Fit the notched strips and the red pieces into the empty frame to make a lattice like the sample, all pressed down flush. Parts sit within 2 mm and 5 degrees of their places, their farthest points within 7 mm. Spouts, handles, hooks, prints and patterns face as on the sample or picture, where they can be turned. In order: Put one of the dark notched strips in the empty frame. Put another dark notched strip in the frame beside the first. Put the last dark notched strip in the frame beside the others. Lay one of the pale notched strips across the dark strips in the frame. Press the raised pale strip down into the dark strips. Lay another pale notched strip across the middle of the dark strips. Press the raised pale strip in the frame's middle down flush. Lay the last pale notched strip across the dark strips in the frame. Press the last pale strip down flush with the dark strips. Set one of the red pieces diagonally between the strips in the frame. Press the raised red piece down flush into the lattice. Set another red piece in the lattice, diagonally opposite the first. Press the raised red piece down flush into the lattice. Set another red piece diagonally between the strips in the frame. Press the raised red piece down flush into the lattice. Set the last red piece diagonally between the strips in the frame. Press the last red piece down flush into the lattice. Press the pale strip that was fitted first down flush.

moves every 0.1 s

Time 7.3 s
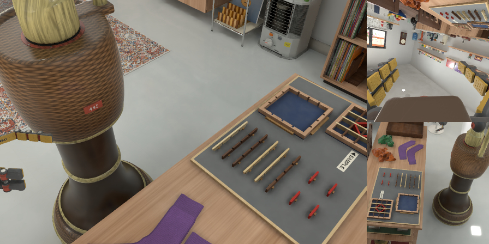C545 R422636360600506495504527596132e363530389

R500498502
B500503500
B501509500
B502518500
B503528500
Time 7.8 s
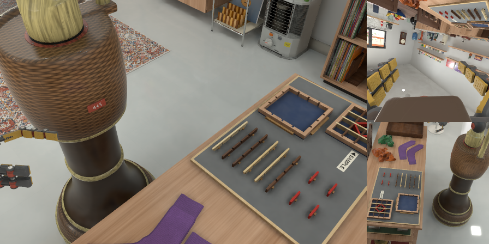C545 R426636363600506495503527596132e367530391

B503537500
B504545500
B505552500
B506558500
B506562500
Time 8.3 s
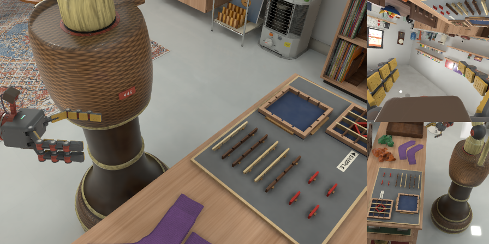C545 R450636378600506495503527596132e388530405

B506565500
B507568500
B507569500
B506568500
B506566500
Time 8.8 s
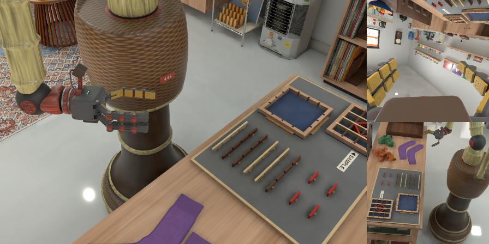C545 R481636399600507495503527596132e419530425

B506563499
B506559499
B505553500
B504546500
B504539500
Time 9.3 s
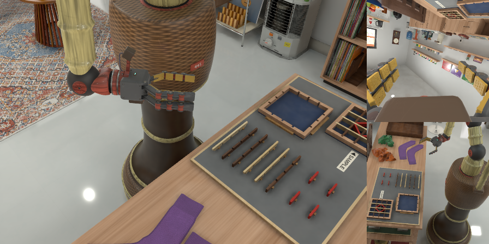C545 R505636415600507494504527596132e444530442

B503530500
B502521500
R499499500 B501512500
hold
hold
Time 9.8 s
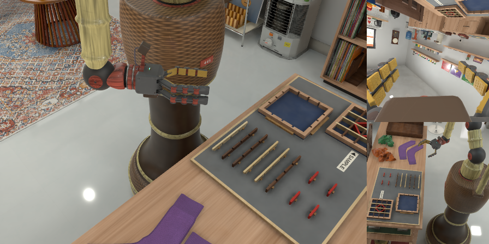C545 R512636419600506494504527596132e452530448

hold
hold
hold
hold
hold
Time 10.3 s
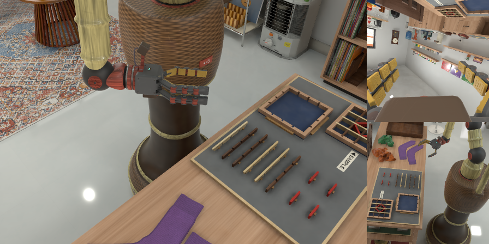C545 R512636419600507494504527596132e453530448

hold
hold
hold
R502500502501498501460
R503502503503496503460
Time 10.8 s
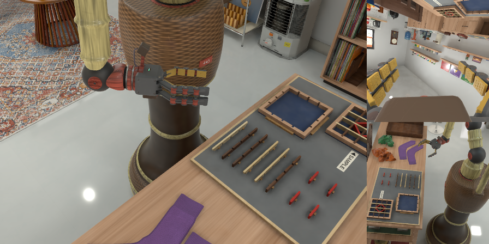C545 R512637419600508496501526597132e453530448

R505506504505494506460
R507509505507491509500
R510512506509488512500
R511515506509486515460
R512517507509485518460
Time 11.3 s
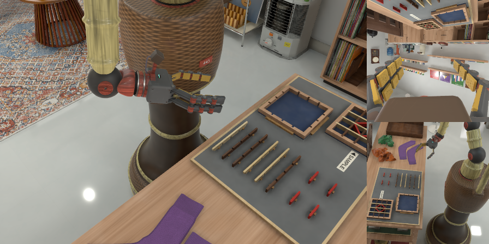C545 R516644421594527520477508597111e460528445

R512517507508485519460
R513517508507485520460
R513518508505486521460
R513519507503487522460
R513520507501487523460
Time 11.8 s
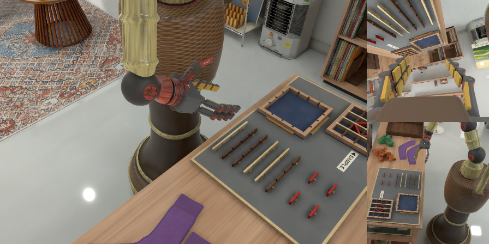C545 R523655425569556547454483587080e478524442

R513521507498487523460
R514521508495488522460
R515521508493488522460
R515522508490489522463
R515524507487490520500
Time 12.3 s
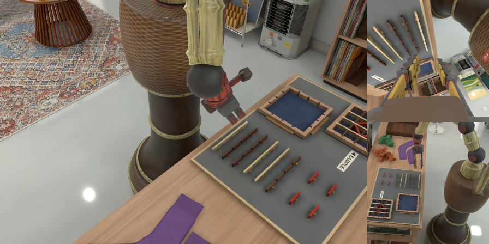C545 R531669428528582550445471578036e501520444

R515524506484490518500
R515526506482490515500
R516526505479490512500
R515527506478490509500
R514527506478491505500
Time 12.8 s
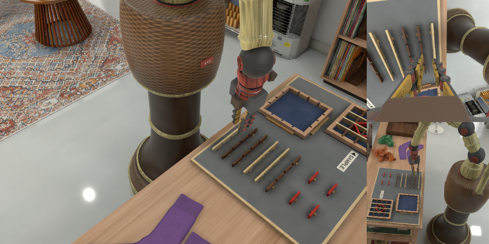C545 R540684430500598519436485576022e522518453

R511524505480492501500
R508520503484493498500
R504516501491496498500
R500512502497499499500
R499506500
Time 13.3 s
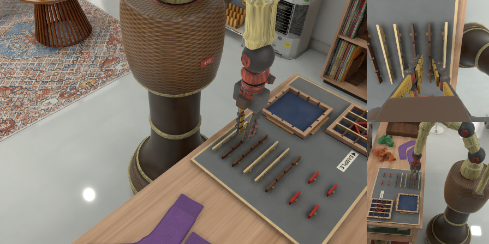C545 R543694431500600500430500572022e530522455

R498502501
hold
hold
hold
hold
R499498501
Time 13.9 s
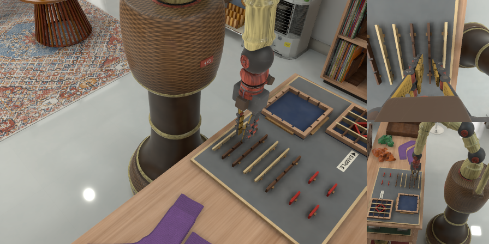C545 R543694431500600500430500572022e530523455

R498497501
hold
R499498501
hold
hold
R499504501
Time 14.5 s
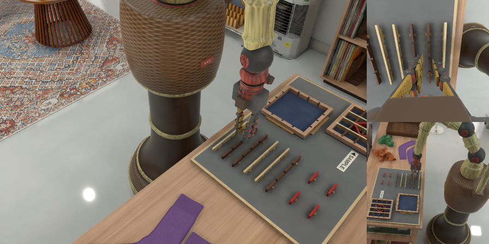C545 R543694431500600500430500572022e530523455

R498510501500501500494
R497516502
R498519501
R498516501
R499510501
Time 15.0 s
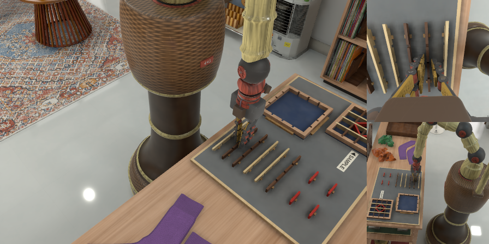C545 R542703432500600500431499572016e531530451

R499504501
hold
hold
R499498501500500500484
hold
hold
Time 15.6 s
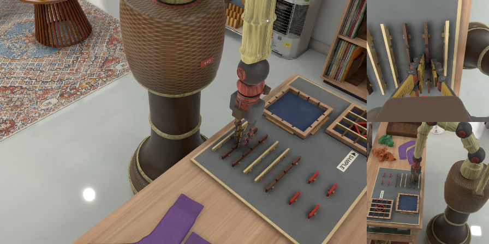C545 R542704432500600500431500572016e532532451

hold
hold
hold
hold
hold
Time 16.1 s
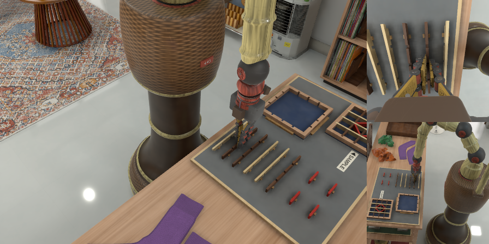C545 R542704432500600500431500572005e532532451

hold
hold
hold
hold
R500491501
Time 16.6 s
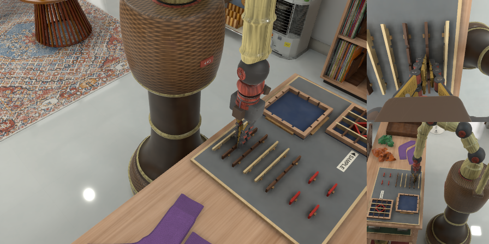C545 R542704432500600500431500572005e532532451

R502483502
R510476510
R519475521
R529482529
R535492535
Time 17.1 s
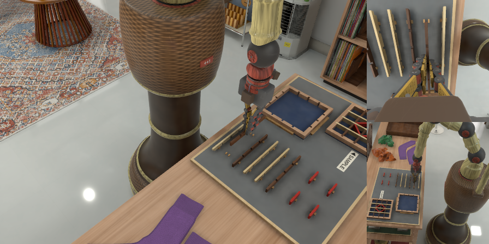C545 R550694439499600500431500572005e536522460

R537498537
R537499538500500499500
R536499538
R536499537
R537499537
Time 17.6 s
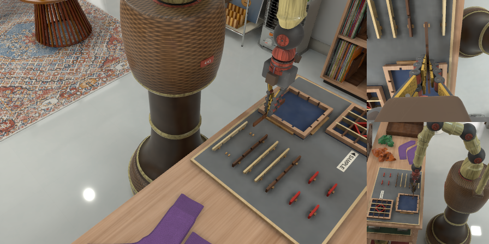C545 R570693459499600499431500572005e553522475

R536500537501500499500
R535502536
R532504532
R521507522
R511509512
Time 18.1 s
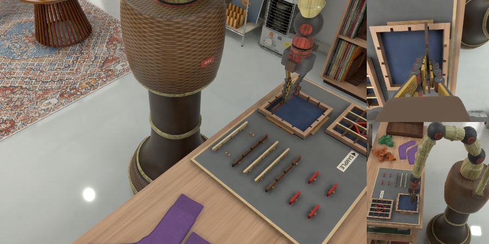C545 R588696476499600499431500572005e565524489

R503506504
hold
hold
hold
R497500500
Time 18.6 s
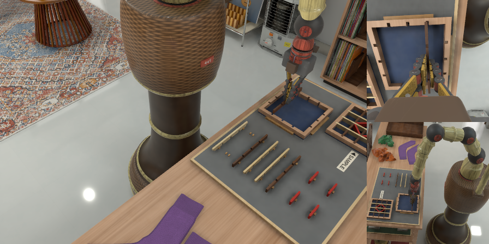C545 R589698477500600500431500572005e566526489

R496502500
R496504500
R497504500
R498503500500500500500
R498503501
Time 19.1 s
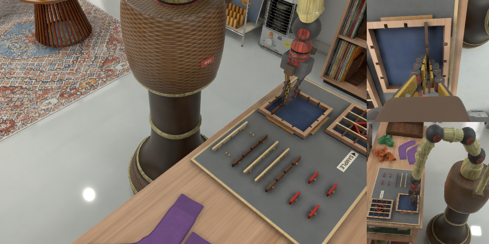C545 R588700477500600500431500572005e567528489

hold
hold
hold
R498504501
R498506501
R498507501
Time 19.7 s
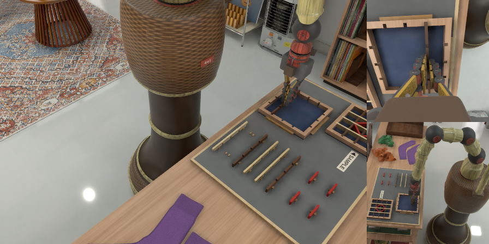C545 R588701477500600500431500572005e568529488

R498507501500500501500
R498507501
R498506501
R497505501
R497505502
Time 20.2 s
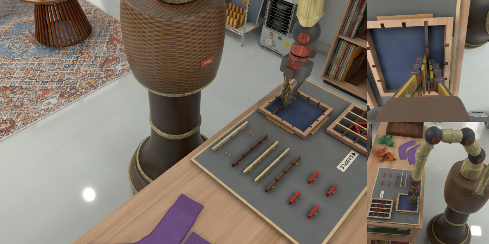C545 R588703477499600500431500572005e568531488

hold
hold
R498502501
R499499500501500500510
R499499500500500500508
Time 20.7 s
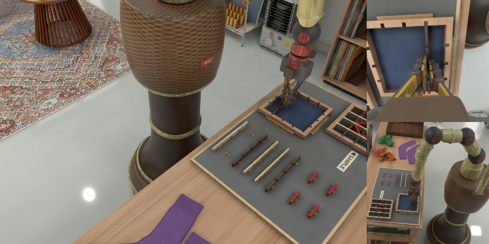C545 R588703477499600500431499572005e568531488

hold
hold
hold
hold
R499496500
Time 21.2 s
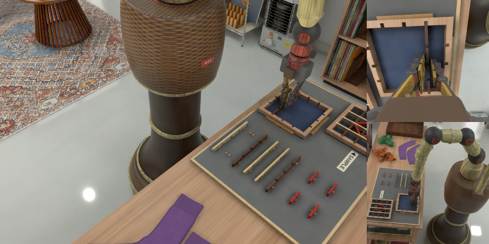C545 R588703477499600500431500572014e569531488

R499490500
R498484498500500500508
R490479489
R481478478
R474485467
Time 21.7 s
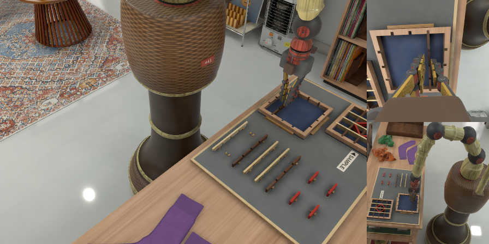C545 R584695472499600500431500572014e562524486

R470494460
R469498458
R469498458
R469498459
R469499459
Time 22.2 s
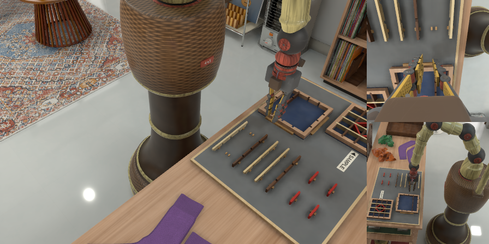C545 R568694450500600500431500572022e549523470

R469499459500499501500
R468499458
R470501460
R473503464
R480506475
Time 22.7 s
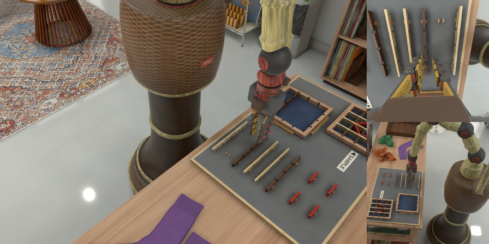C545 R552695429500600501430499572022e535525456

R489507486
R496506495
R499501499
Re506501496
hold
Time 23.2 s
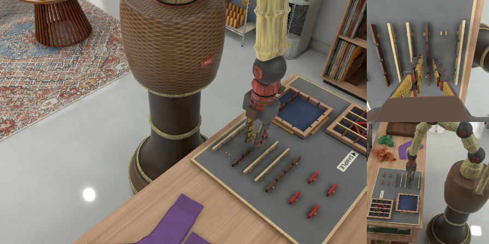C545 R550697425499600501430499572022e533528453

hold
R499506499
R498514499499501500494
R498516499
R499512499
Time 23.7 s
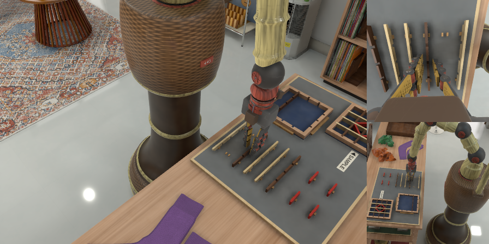C545 R549702424499600500431499572021e535532451

R499506501500500500500
hold
hold
R499499501500500500484
hold
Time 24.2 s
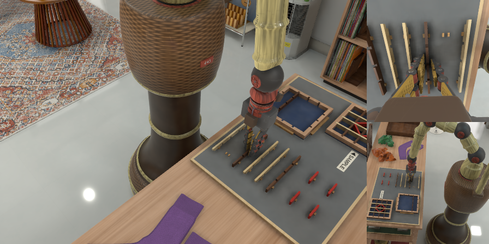C545 R549704424499600500431499572015e535534450

hold
hold
hold
hold
hold
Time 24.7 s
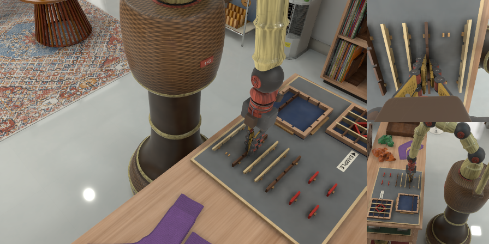C545 R549704424499600500431499572005e535534450

hold
hold
hold
R500491501
R501483502
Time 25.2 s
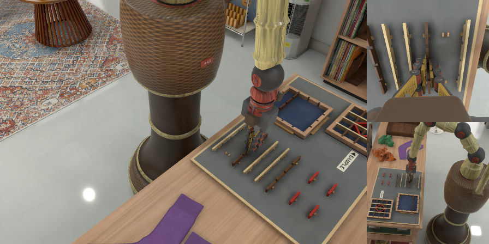C545 R549702424499600500431499572005e535533451

R509476510
R518474520
R529482529
R535492535
R537498537
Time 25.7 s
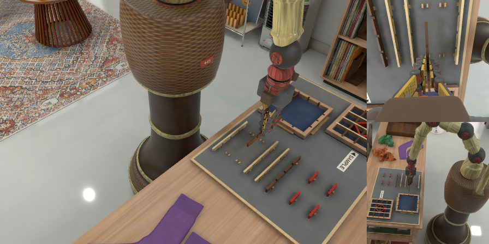C545 R563694438498600500431499572005e542524462

R537498537
R536499537501500499500
R535499537
R535499537
R536499536
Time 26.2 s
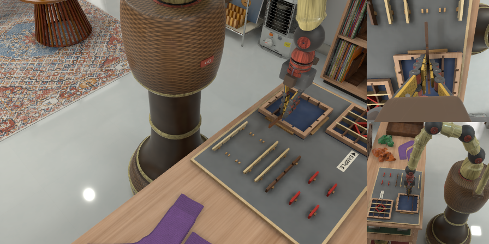C545 R583694458498600500431499572005e557524476

R535501535
R531504531
R521507521
R511509511
R503506504
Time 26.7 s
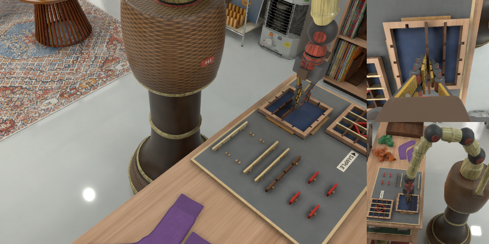C545 R595698469498600500431498572005e567528486

hold
hold
Re505501495
hold
hold
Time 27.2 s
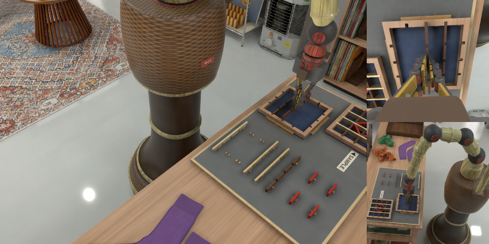C545 R595698470498600500431499572005e568529486

R499500500
R499502500500500499500
R498503501
R498503501
R499503501
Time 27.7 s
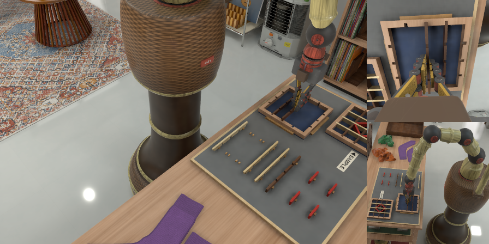C545 R595700470499600500431499572005e568530485

R498503501
R498503500
hold
hold
hold
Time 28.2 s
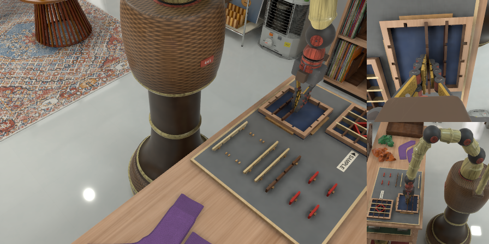C545 R595701470499600500431499572005e569531485

R498503501
R498506501
R498508501
R498507501
R498506501
